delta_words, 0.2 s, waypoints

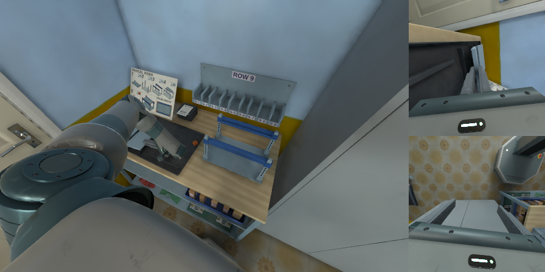R 581 532 -105, 0 100 0, -82 0 57, 128. L -365 740 595, -87 24 43, -21 -97 10, 11. Base. Head 34 49. Camera 1574, 0 75 66, 100 0 0

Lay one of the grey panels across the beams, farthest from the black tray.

R right 0 tipaway 0 L up 12 tipaway 0 close 11 B500500500 E499500
